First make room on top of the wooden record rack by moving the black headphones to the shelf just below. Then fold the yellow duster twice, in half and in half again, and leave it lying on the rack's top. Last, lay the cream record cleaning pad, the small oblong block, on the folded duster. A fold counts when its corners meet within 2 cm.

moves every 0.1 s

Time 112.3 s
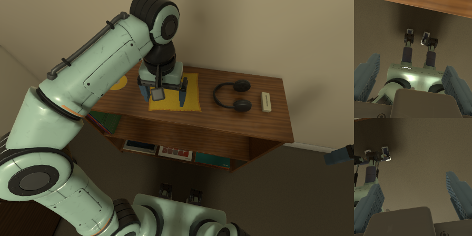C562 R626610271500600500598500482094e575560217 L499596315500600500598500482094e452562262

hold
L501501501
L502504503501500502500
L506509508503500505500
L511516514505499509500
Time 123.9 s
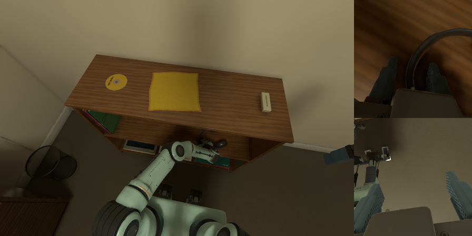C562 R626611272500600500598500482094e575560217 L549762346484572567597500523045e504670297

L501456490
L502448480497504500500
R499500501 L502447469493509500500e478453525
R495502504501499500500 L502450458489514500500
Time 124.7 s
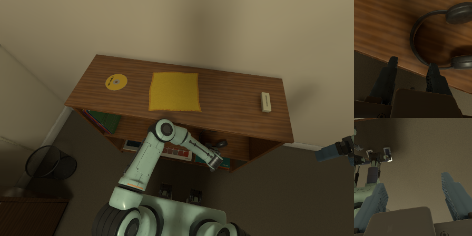C562 R620614277499600502599501488081e575560216 L551731324499583556600501499045e492641310

R451522542506485501494 L495454454486518501500e474461507
R449523543506485502500 L488451462488517501500
R448524544506484502494 L482448470490515501497
R447524544506485502500 L475444481493513501500
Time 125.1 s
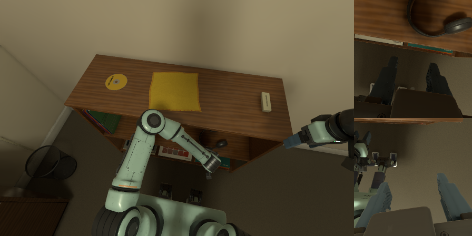C562 R603621291497600508600503506069e575560218 L548714310509590543598501479042e482627312

R447524544506485502494 L468443491496510501500
R447524544506485502500 L463443500497509501500
R448523543506484502494 L460444506498508501497e443449485
R448524543506484502500 L460444509498508501500e440450478
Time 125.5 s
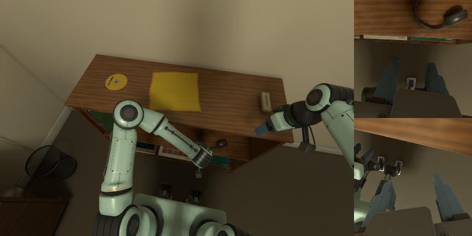C562 R585629306493599513597504524057e578561225 L536695308513592538595501468039e466609310

R448524543506484501495 L460444509498508501500e440450470
R447524544505485502500 L460444509498508502500e442450461
R447523544506485502494 L460444509498508502497e444451454
R448523544506485502500 L459444509498508501500e447454447
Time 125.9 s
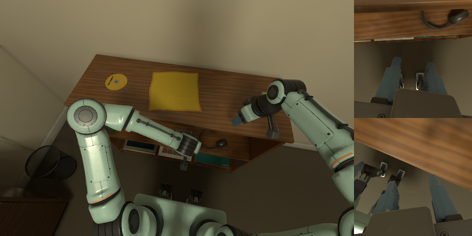C562 R568637320488598517591504541046e580564237 L523676311515593535591501459036e446592298

R448523543506485502494 L459444510498508501500e451459443
R448523543506484502500 L459446512498508501500e454470444
R448524543506484502495 L458449515498509501500e455488454
R450522541506485501500 L455457522498509501500e453508470
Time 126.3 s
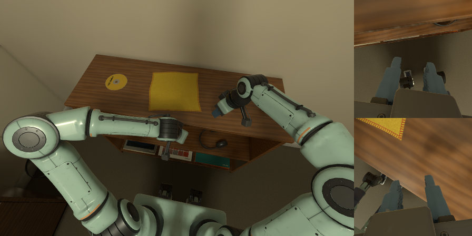C562 R550645335482596521582503557035e580570252 L509658315517593531587501450036e429581279

R454520538505487501500 L452465530498510501497e453523484
R464516530504490501500 L450479540498510502500e459531496
R476512521503493501500 L450491546498511502500
R487506511 L452501550498511502500
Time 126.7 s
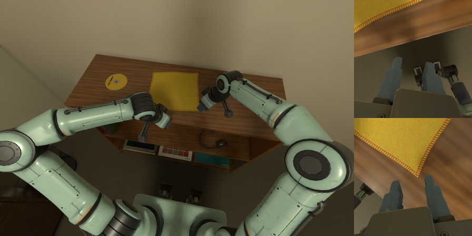C562 R537651346478595523573500568035e577577265 L493649326519594527580501440033e415589276

R495502505501498500497 L453506551498510502500
R499500501501499500497 L456508550498510501500
L460508545498509501500
L469507535499507501500e495521512
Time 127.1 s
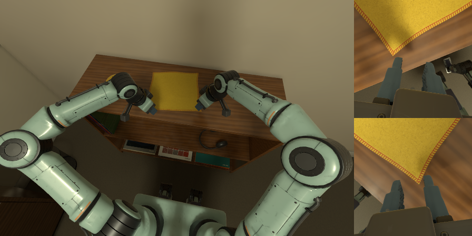C562 R535652347478595524572500569032e576577266 L478651343521595522572500431033e410599279

R500500500 L478505524499505501500e498515509
L488503513500502501500e499509505
L495501506
hold
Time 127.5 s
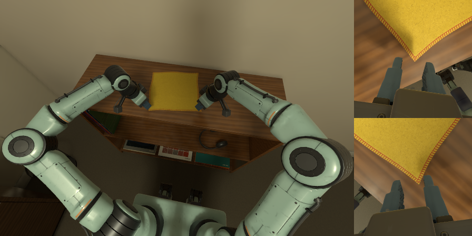C562 R535652347478595524572500569032e576577266 L472652349521596520569500428033e409603282

hold
hold
R498504503 L504503503
R495508507 L509507506
R490516514 L517514511
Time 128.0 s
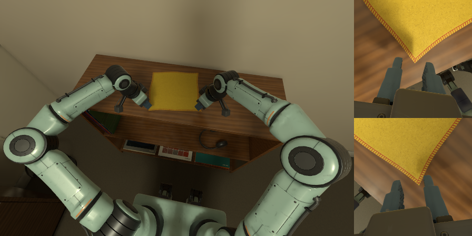C562 R535652348478595524572500569032e576578267 L473653350521596520569500428033e410603283

R487521519499500500500 L522520515
R488523517 L520522514
R491520512 L515521510
R496517506 L507518505
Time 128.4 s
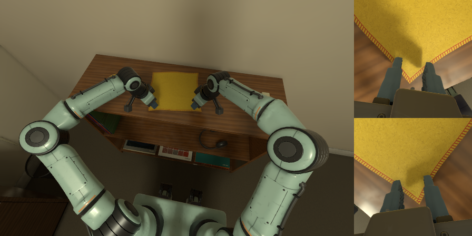C562 R531660353478595523572500569032e573583274 L479659354521596520569500428033e414606289

R498514502 L504515501
R500510500 L501510500
hold
hold
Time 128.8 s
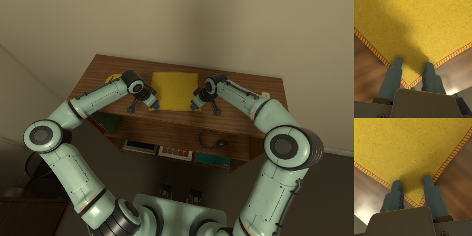C562 R530663354478595523572500569032e573584275 L480663355521596521569500428032e415607290

R499502500500500500490 L501502500500499500490
R498502500500500500490 L502501500500499500490
R498502500500500500490 L502501501500500500496
R498502500500500500490 L502501501500500500490
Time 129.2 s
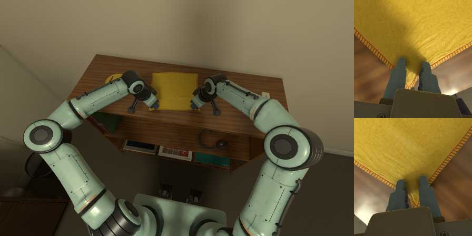C562 R530663354477595524572500569017e572584275 L481663355521596521570501428019e415607290

R498502500 L503501501
R497502500499500500494 L503501500500500500494
R497502500499500500494 L503501500500500500494
R497502500499500500495 L503501500499500500495
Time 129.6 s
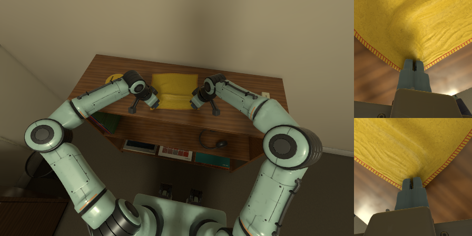C562 R529663354477595523572500569003e572584276 L482663355521596521570501428004e415607290

R497502500 L503501500e500504503
R497502500 L503501500
hold
R498502500
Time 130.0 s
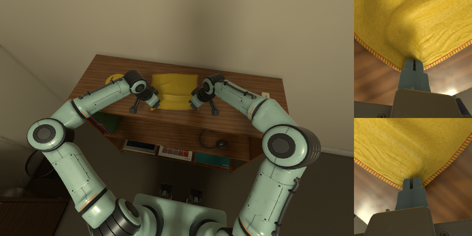C562 R528663354477595523572500569002e572585276 L483663355521596520570500428002e416608291

hold
hold
R499495499 L500495499
R500488498 L500487498
R500474496 L500474496
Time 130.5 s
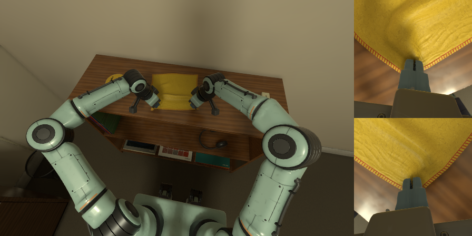C562 R528661354477595523572501569002e571584275 L483661354521596520570500428002e416607291

R500462493 L499462494
R500449491 L500450492e504479490
R499442489500501500500 L500442490e505477489
R500437488500502500500 L501437488e507476488
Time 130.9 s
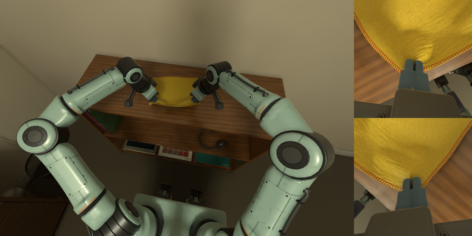C562 R528644351477595523572500569002e571579270 L483644351521596520570500428002e417600288

R499436487 L500436487500500500500e509474488
R500437486500502500500 L500437485e510474487
R499438484500502500500 L501438483e511474487
R499440481 L501440480e511475486
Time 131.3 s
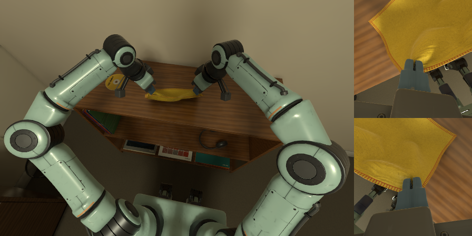C562 R528623346478595524574500567002e570574264 L483623346521596520570500429002e420592284

R499441478 L500441478e512476486
R500442476500501500500 L500443476e512477485
R500447479500501500500 L500447480e514480488
R500468499501501501500 L500468499
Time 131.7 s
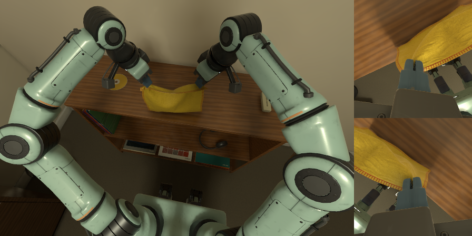C562 R528603338478594524575500566002e569570259 L483604339521596521570500428002e425583279

R500492523502499502500 L500492523
R501516541503498503500 L500516541
R501529548503498503500 L501528548
R501535546504498503500 L501536546
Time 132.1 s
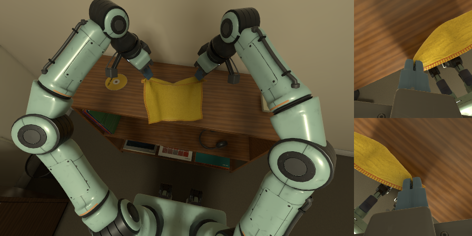C562 R528608350475593526574501568002e566574265 L483608351521596520570499428002e430585285

R501539543504498503500 L501539543e508526528
R500541542504498503500 L501542542
R500542542503498503500 L501543543
R500542542503498503500 L501543543
